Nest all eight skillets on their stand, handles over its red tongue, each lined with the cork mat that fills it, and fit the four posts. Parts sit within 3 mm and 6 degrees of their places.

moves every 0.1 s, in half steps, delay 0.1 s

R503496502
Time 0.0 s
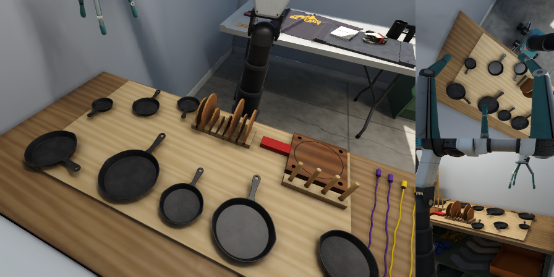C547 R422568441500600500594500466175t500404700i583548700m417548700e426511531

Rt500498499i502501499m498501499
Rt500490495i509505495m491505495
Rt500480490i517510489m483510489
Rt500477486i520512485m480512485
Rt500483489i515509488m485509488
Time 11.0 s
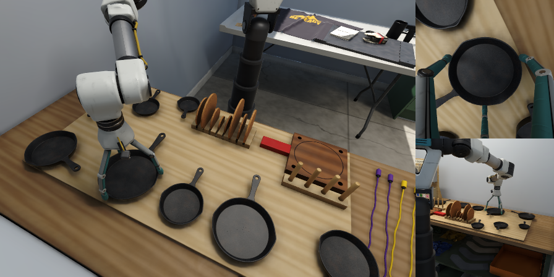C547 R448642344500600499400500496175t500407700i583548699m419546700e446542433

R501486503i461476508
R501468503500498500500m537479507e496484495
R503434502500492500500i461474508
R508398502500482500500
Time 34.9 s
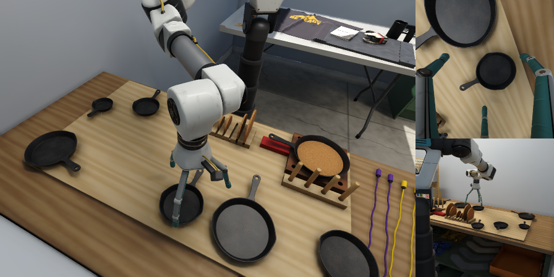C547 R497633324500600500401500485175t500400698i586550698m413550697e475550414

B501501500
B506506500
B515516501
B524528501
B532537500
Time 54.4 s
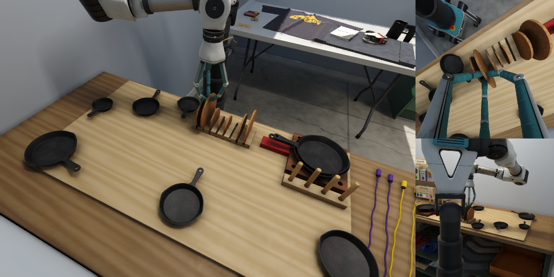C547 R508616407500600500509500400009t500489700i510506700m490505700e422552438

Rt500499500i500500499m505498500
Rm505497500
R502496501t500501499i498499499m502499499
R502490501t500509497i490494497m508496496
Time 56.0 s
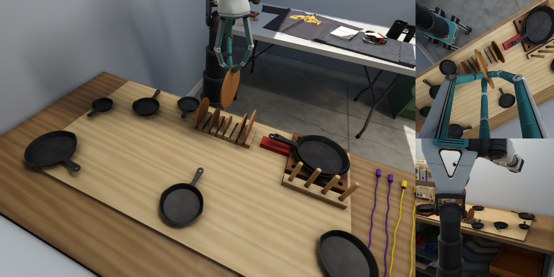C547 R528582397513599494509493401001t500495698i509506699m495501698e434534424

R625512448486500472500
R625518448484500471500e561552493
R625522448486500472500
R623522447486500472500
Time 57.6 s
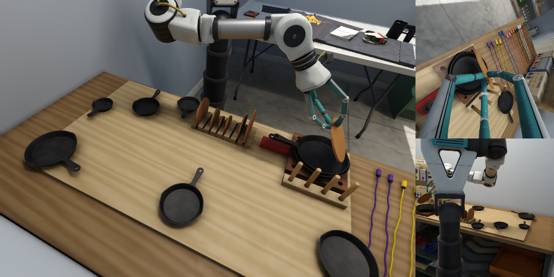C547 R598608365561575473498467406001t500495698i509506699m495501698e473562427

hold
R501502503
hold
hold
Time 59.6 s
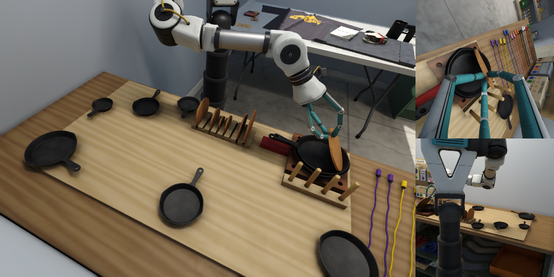C547 R600615365561574472504462408002t500494698i509507699m495501699e474564428

R489512508509512496500t500499499i501501499m499501499
R483522511t500498499i501500499m499501499
R476532514504506497500t500498500i501501500m498501500
R473538515t500493501i505502500m493504501
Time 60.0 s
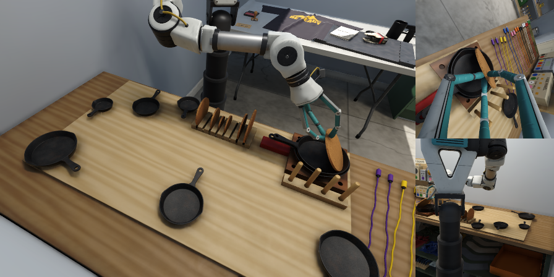C547 R597618366561574472499466406007t500492698i512508699m493503698e472567430

R473544515t500493501m493505501
R476546514i502500500
R479548513i499499500e480516512
R482546513t500499500
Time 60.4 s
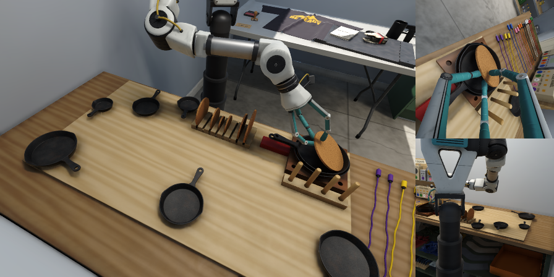C547 R593625368561574472498466406020t500485699i515509699m486507700e468570433

R483542511
R477524512
R473500515
R471464516
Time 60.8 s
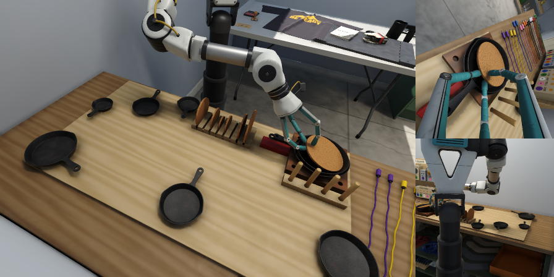C547 R590631369561574472498466406020t500484699i514508699m486508700e465572434

R473440515
R479432513
R485438510
R492458507
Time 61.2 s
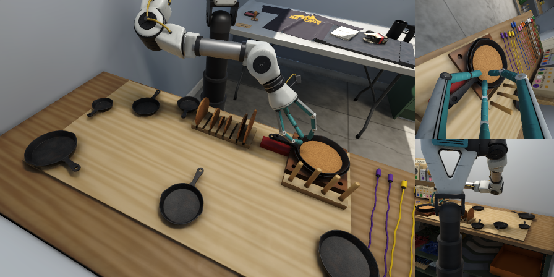C547 R585623371561574472498466406020t500484699i514508699m486508700e459570433

hold
hold
R501496503
hold
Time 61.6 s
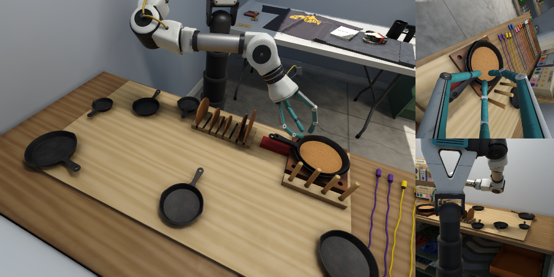C547 R584619372561574472498466406020t500484699i514508699m486508700e458569433

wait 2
R501478503501504503500t500494500i505503500m495504500
R496454503502508505500t500488500i510506500m490506500e499478486
R480422503503512506500t500484500i514508500m486508500e489466478
R458406502504516509500t500484500i515508500m485509500e474456477
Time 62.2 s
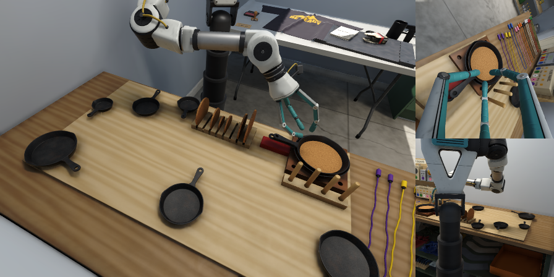C547 R583613372559576471495467406043t500471699i524514699m476514700e458567431

R424410501505520512500t500484500i515508500m485509500
R397426500507522513500t500484500i515508500m485509500
R376454500507524513500t500483500i515509500m485509500
R366476499507524513500t500483500i515509500m485509500
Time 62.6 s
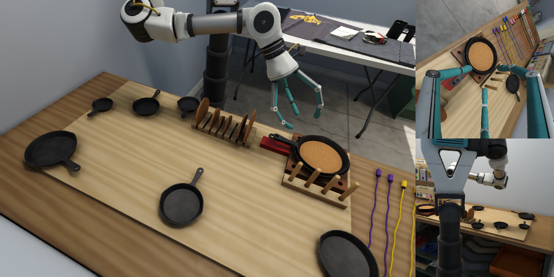C547 R571602371551579467487469406082t500452699i541523700m459524700e449561430

R361494499507524513500t500483501i515509500m485508500e408478522
R360506500509524512500t500484501i515509500m485508500e408478526
R361512499509524512500t500484500i515508500m485508500e407478531
R361516499509524512500t500484499i514508499m485509499e413478534
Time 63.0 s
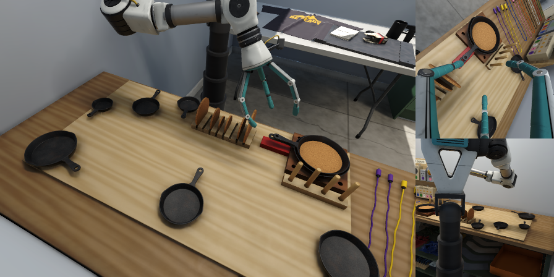C547 R547602370541584464476472407128t500429700i561535700m439535700e434558434

R361516499509522512500t500484499i514508499m486509499
R361516499510522510500t500486500i512508500m488507500
R361516499510522510500i508505500
R361516499510524510500
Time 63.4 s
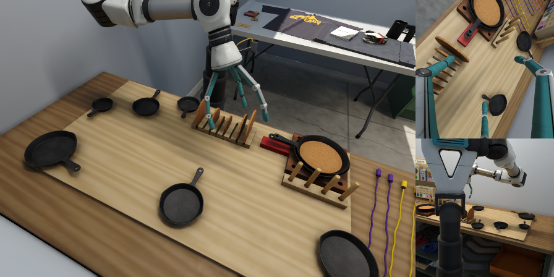C547 R521605370531588464465476410172t500407700i580547699m420546700e420554441

R362516497510524510500
R362514497510524510500e428460543
R362516497513524510500
R361516496511524509500
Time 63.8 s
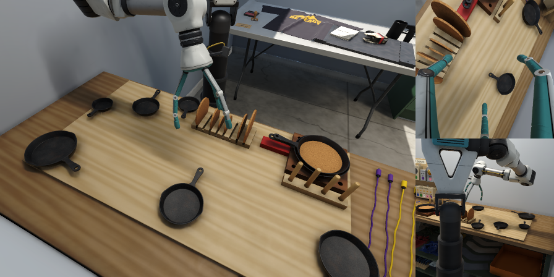C547 R501608369523591466456478413173t500407700i581547699m420546700e409549448

R361516496511524509500
R361516496512524507500
R361516496512524507500
R361516496512524507500
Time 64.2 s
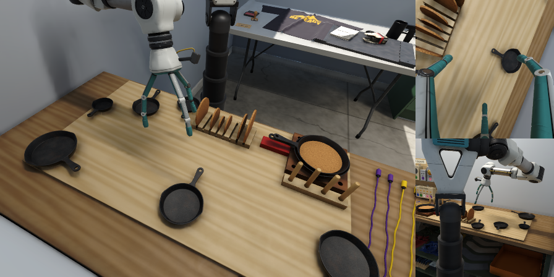C547 R477611368515594470445482418173t500407700i581547699m420546700e400543455

R361516496512522507500
R360516498514524508500
R360516498513524505500
R361514496513524505500e475468525
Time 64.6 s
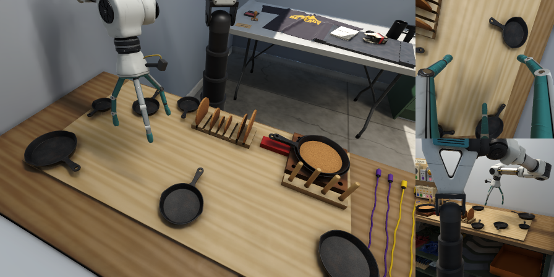C547 R454615368508597475435486425173t500407700i581547699m420546700e394538461

R359516495513524505500e479472521
R359514495513522505500e484476516
R359516495514524503500
R359516495512524502500
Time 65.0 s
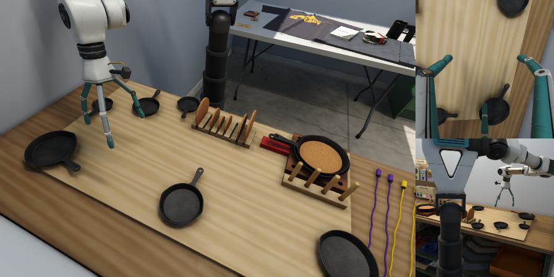C547 R427618367503599483425491434173t500407700i581547699m420546700e391534464

R359516495512524502500
R358518497512524502500
R360520498515524502500
R361524496513524501500
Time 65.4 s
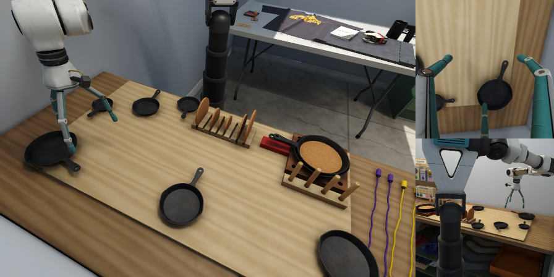C547 R407621366501599490418494443173t500407700i581547699m420546700e391534464

R366532494513522501500
R374540496513522501500
R404544499511518501500
R437544502508514502500
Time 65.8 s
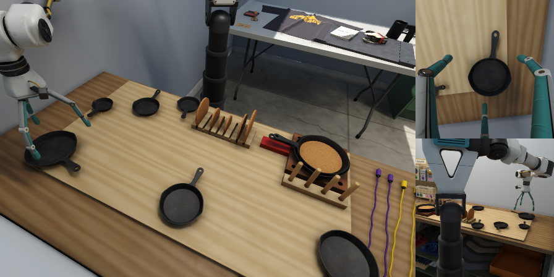C547 R385627366501600498411499454173t500407700i581547699m420546700e396538458

R469530503503508502500
hold
hold
hold
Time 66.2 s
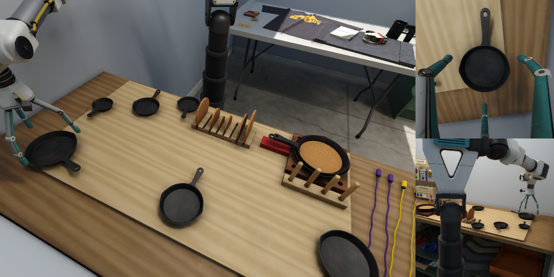C547 R379632366500600500409500458173t500407700i581547699m420546700e399540455

R503498504
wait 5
R503494504
hold
hold
R503494504500508500500
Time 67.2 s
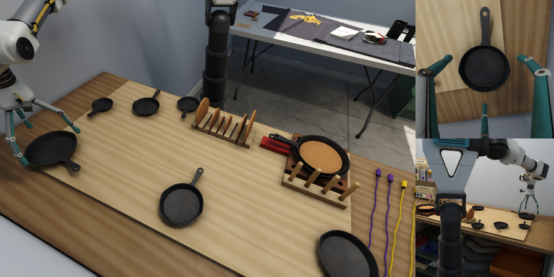C547 R378633366500600500409500458173t500407700i581547699m420546700e399540455

R504496505500514500500e506498490
R504496505500524500500
R504498505500530500500
R503508506500530500500
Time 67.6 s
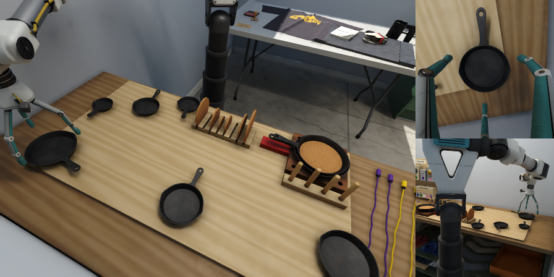C547 R379633366500600500404500470173t500407700i581547699m420546700e398539455

R504520505500526500500
R504534505
R503542504500510500500
R503542504
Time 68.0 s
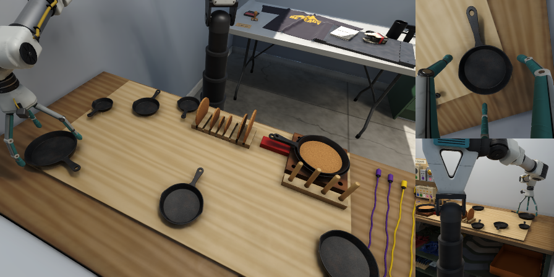C547 R379638366500600501402500479173t500407700i581547699m420546700e400542454

R502534505
R503520504
hold
R503500504
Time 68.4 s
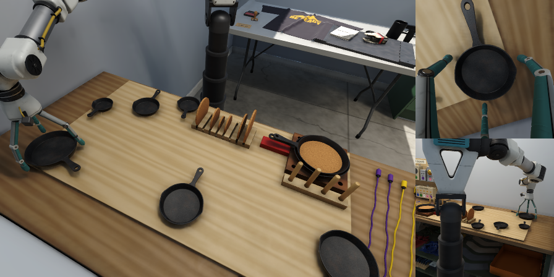C547 R379642366500600501402500480173t500407700i581547699m420546700e402544453

hold
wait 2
Rt500505500i495497500m504498500
Rt500511500i490494500m509495500
Rt500511500i490494500m509495500
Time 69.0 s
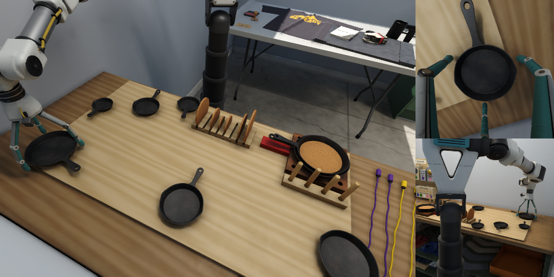C547 R379643366500600501402500480155t500416700i572542700m427542700e402544453

Rt500511500i490494500m509495500
Rt500504500i496497500m503498500
Rt500501500i498499501m499500500
Rt500508502i488493503m510494502
Rt500517502i477486503m522488503
Rt500523502i470482502m528484502
Ri471482502
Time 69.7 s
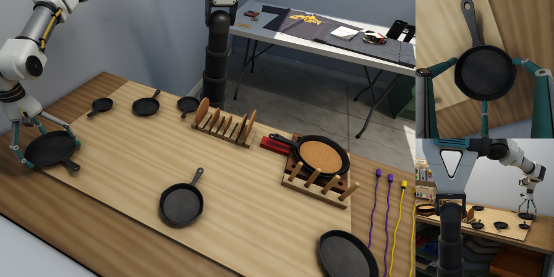C547 R379643366500600501402500480145t500421700i568540700m432540700e402544453

R504488505499498502500
R506472506i471481502
R510464510499488502500i472481502
R520462518498476499500
R531468526498462499500
